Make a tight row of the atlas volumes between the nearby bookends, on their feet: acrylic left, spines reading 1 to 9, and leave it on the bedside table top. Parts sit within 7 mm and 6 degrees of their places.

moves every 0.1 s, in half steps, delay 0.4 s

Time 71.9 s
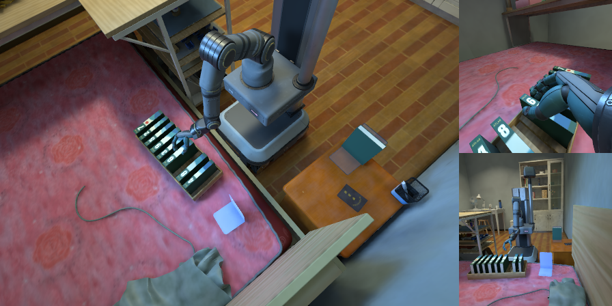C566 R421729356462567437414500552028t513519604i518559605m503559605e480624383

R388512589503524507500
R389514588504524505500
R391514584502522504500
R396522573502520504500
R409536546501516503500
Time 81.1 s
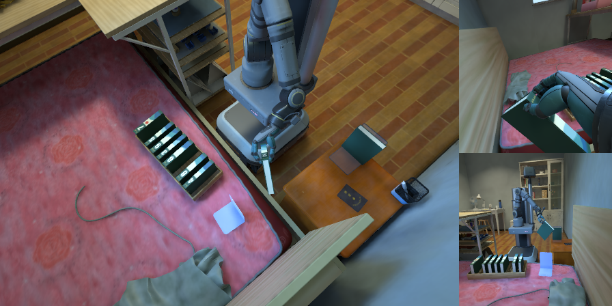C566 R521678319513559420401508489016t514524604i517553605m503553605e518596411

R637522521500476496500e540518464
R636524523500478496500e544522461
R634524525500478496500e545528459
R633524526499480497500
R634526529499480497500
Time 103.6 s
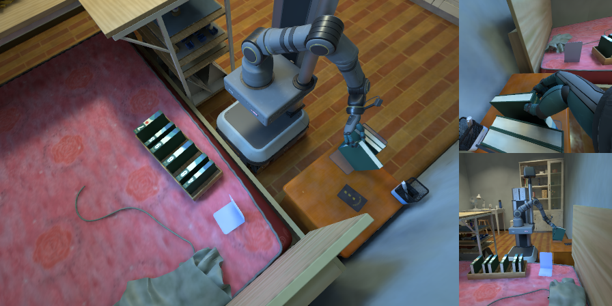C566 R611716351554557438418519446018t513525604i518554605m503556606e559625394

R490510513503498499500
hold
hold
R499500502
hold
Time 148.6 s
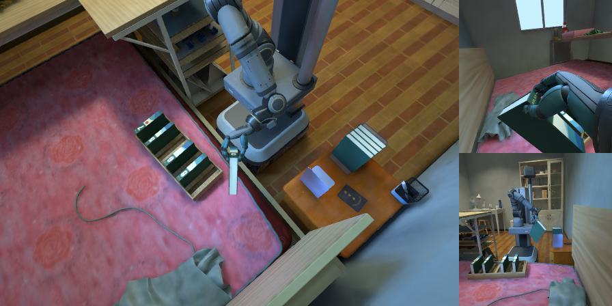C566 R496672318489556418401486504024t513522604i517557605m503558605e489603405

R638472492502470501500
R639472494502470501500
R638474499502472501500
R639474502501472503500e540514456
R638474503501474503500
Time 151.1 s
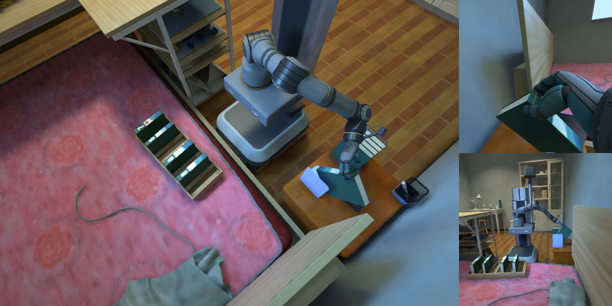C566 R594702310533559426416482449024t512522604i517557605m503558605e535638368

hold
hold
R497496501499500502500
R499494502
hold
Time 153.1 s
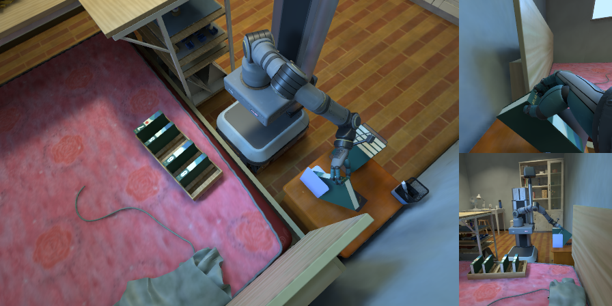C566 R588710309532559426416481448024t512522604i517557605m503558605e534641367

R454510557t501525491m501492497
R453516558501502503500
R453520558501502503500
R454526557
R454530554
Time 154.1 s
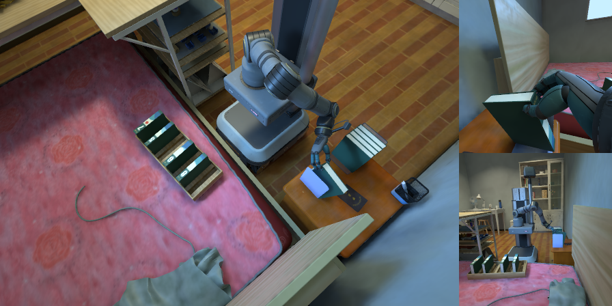C566 R573717328531559425416479449024t514522604i517557605m504558605e528639366

hold
hold
hold
hold
R499500502500502500500t499513497i500492498m500496499
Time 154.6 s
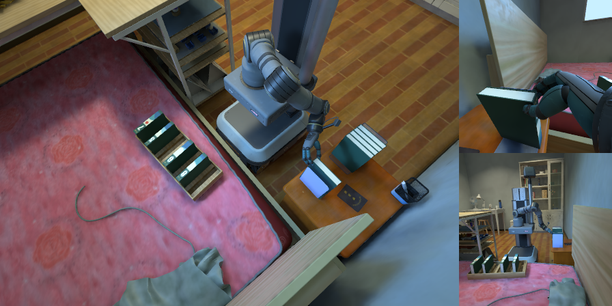C566 R569721333530559425417478449024t513522604i517557605m504558605e528642365

R501500505498504499500t500499500i500499500m500499500
R503500507497508501500i500501500m500501500
R502498508497512501500t500499500i500502500m500502500e521506503
R498492511495524501500t500499500i500502500m500502500e538500511
R493488512493534500500t500498500i500503500m500503500e550492518
R489486507493534500500t500497500e545492518
R482488499495526501500t500498500m500501500e531492514
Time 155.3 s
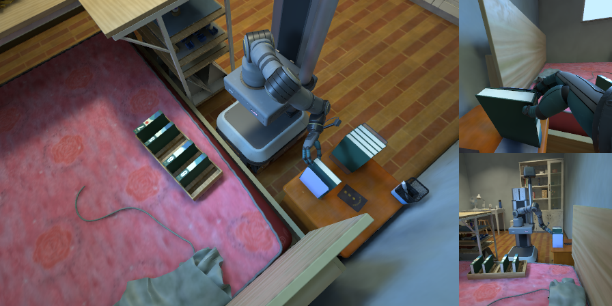C566 R569721334528558424415478452027t514519605i518559605m504559606e530643365

R479492492t500498500i500499500e509484508
R476492490i500499500e502480508
R478484494e502466513
R480468502e504452521
R481454512500502500500t499500500e506438529
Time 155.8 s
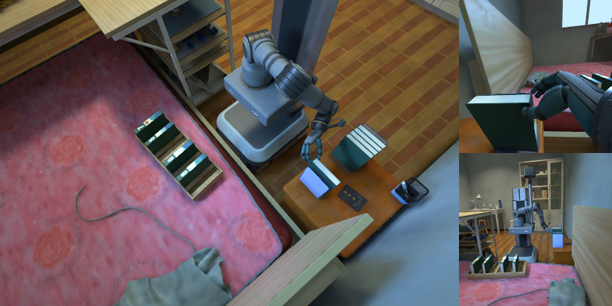C566 R567719335512555417408476470033t513517605i518562605m503562606e538641368

R474446517501506498500i500501500e498432534
R448458509502512497500e483442525
R417478495502520497500t500501500
R386500483503528495500
R369512477503532495500
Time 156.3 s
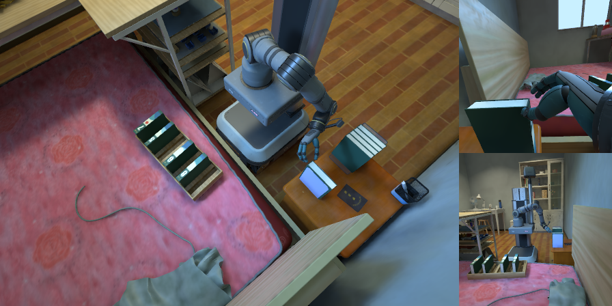C566 R563714335511555417407476472033t513516605i518561605m503562606e538631372

R362518478504534493500
R358522480504536493500
R360524484504538493500
R358524487504538493500
R360524493504538493500
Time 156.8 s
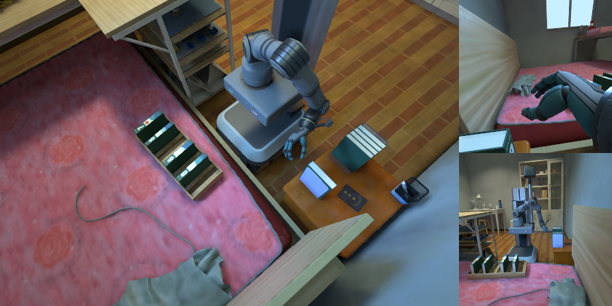C566 R543711333499556417403479487033t513517605i518562605m503562606e528625373

R359526497505540491500
R360528505505540491500
R359528509505540491500
R359528513504540493500
R360528516504540493500
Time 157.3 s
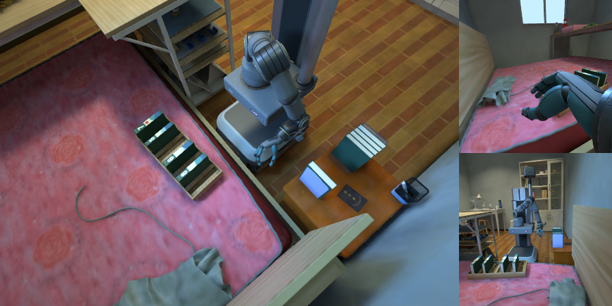C566 R513717330481559422402484512033t513517605i518562605m503562606e515624371

R361528517504540493500
R361530517505540491500
R361530515505540491500
R359528513505540491500
R358528511504538493500
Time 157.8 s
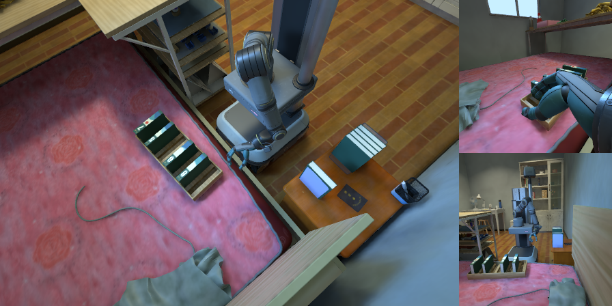C566 R483723332463563432409489540033t513517605i518562605m503562606e502626371

R360528507504536493500
R362530501504532493500
R368534495504528493500
R387546486503520495500
R409558476501514498500
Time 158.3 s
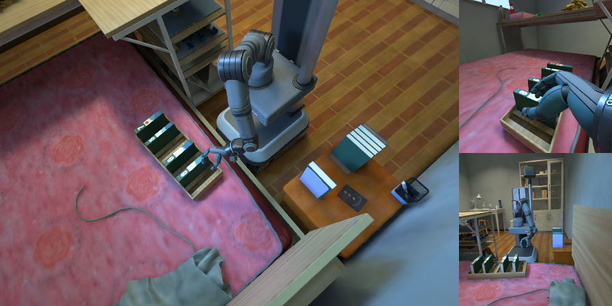C566 R453730335449568447423492564033t513517605i518562605m503562606e490630373

R439558473
R462548477
R482528487
hold
hold
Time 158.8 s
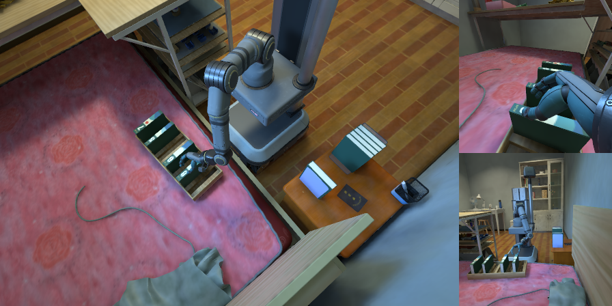C566 R429739333443571459435492576033t513517605i518562605m503562606e481644372

hold
hold
hold
R501500498
R501502498
hold
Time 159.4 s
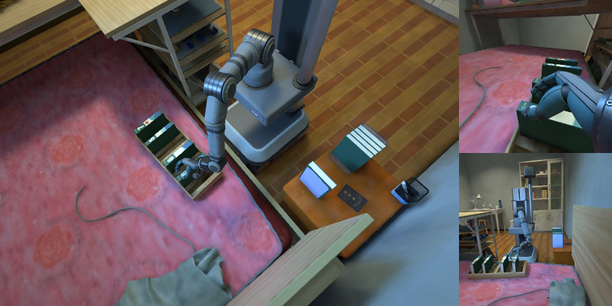C566 R425744330443571458436492576033t513517605i518562605m503562606e480648371

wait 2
R493510496t500499500i500501500m500501500
R487520490
R483532485
R485534486
R491534492
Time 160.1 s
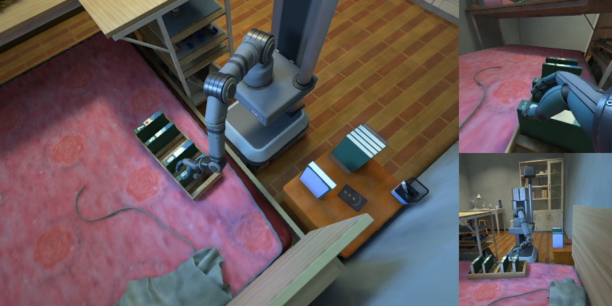C566 R425744330443571458435492576033t513517605i518562605m503562606e481649371

R495530497
R498520499
hold
R500502500
hold
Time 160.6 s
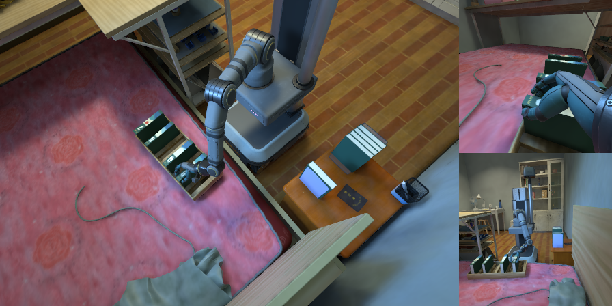C566 R423751328443571459436492576035t513516605i518563605m503563606e480657370

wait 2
R499500502500504500500t500503500i500497500m500496500
R499500502498508499500t500505500i500495500m500494500
R500500500498510499500t500505500i500495500m500494500
R500498500498510499500t500505500i500495500m500499500
R500498500498506499500t500505500i500495500
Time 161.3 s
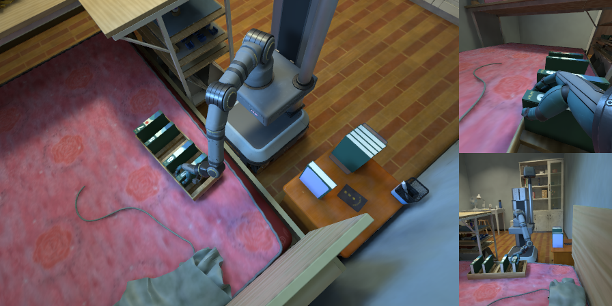C566 R423753328442571459436492576034t513516605i518563605m503562606e480659370

R499498502498502499500t500501500i500499500m500498499
Rt501510497i500493498m500493498
R499498502498498499500t502520494i499487496m500490497
R502492504t503527490i499483494m500489496
R508480510497498501500t503526490
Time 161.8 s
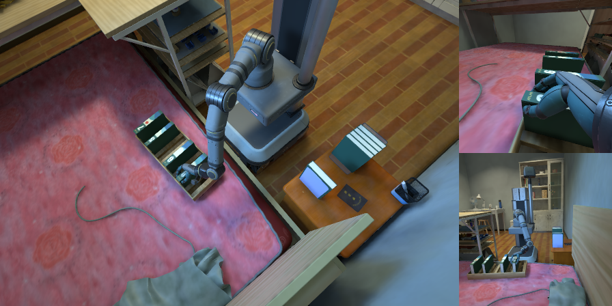C566 R423753328441571461440494580025t513521605i518558606m504559606e480660370

R519456519495500504500t503526490i500483494m501489496
R530432525491500507500
R535410530489500510500
R535394530491500511500
R530378527491500511500
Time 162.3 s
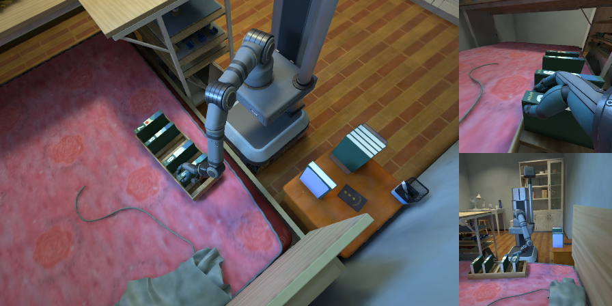C566 R424751329441570459439495579022t512523604i517556605m503557605e480656370

R527366525494502510500
R523358523495502509500
R523354521495502509500
R523356521493500508500
R521364520493500508500t505526490
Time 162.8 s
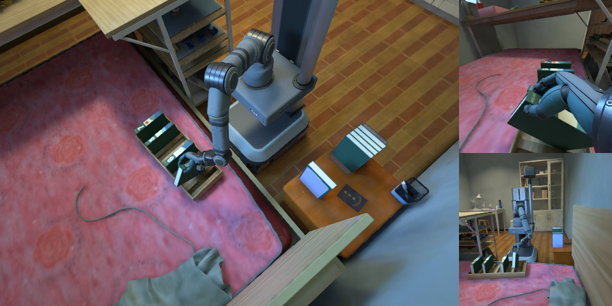C566 R431729335437563454439496579022t512523604i518556605m504557606e484635374

R516390516
R510422511497502505500
R506456506
hold
hold
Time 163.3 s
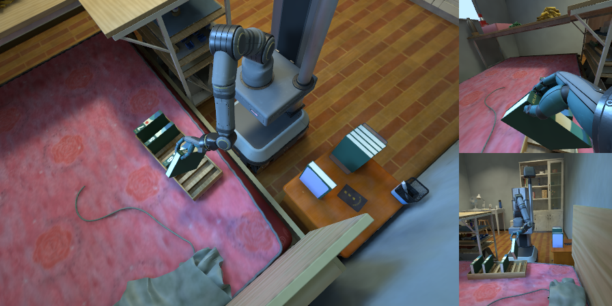C566 R435701339434557452439497579021t512522604i518556605m504557605e491613386

R500496500
hold
hold
hold
R517490494500492500500
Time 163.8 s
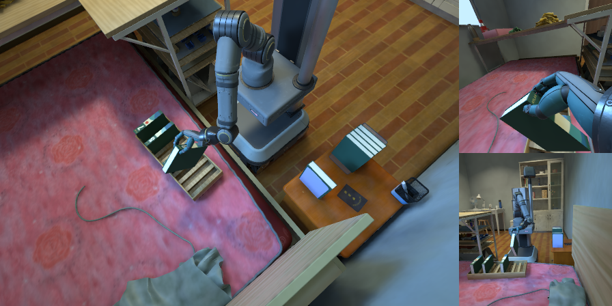C566 R436696340433556452440496580021t513522604i518556605m504557605e493610389

R540482487501484503500
R574470477501472503500
R602462470502466504500
R620458467502460504500
R628456465502458504500
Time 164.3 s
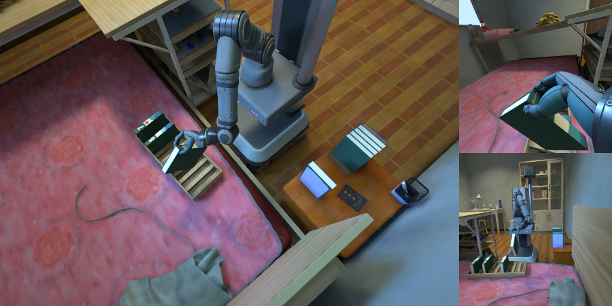C566 R438695338434556450437496578021t512522604i518556605m504557605e494610389

R630458466502458504500
R629458468502458504500
R631460469502460504500
R631460471502460504500
R632460474502462504500
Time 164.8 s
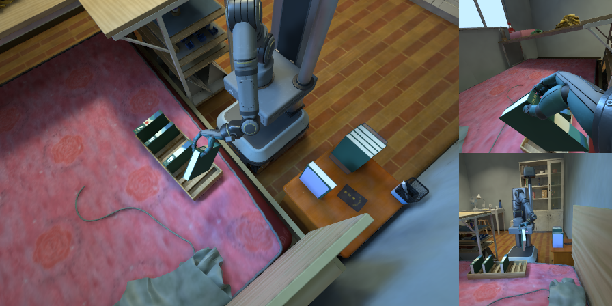C566 R463687331449555434419493558021t513522604i518556605m504557605e503603395

R633462477502462504500t505527489m499490497
R632464479502462504500
R633464480501462503500
R634464482501464503500
R635464485501464503500
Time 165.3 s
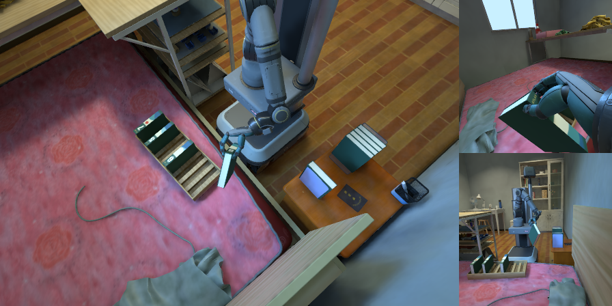C566 R491679325467555423406489532021t513522604i518556605m504557605e511599401

R635466488502464504500
R634466490502464504500
R635466492502464504500
R635466492502466501500t502527490
R636466495502466501500
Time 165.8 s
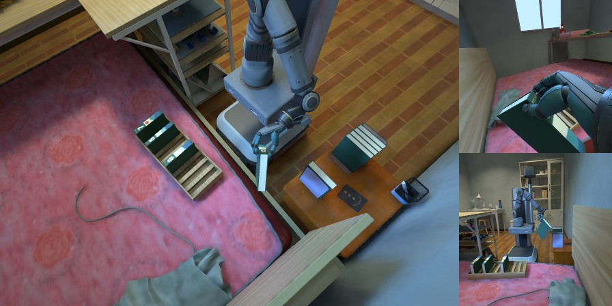C566 R520672321487556418401486506021t515522604i518556605m503556606e516598404

R637468498501466503500
R636468502501466503500
R635470504501466503500
R636470507501466503500
R635470508501466503500
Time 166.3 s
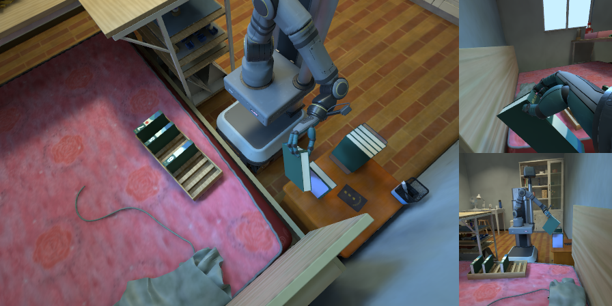C566 R550666319506557418403484482021t514522605i518556605m503556606e521599402

R632474509501468503500t501527489i499483494m501491497
R623484508502470501500
R601514502502476501500
R575546496500482500500
R547582488500490500500
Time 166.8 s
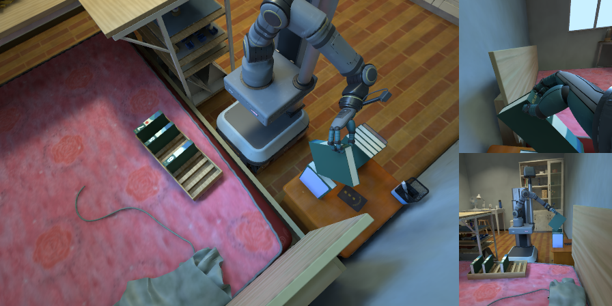C566 R579660321524558422411482459021t514522605i518556605m503556606e527603396

R526606483e537562443
R516618481
R512622479
R511620481
R511616481
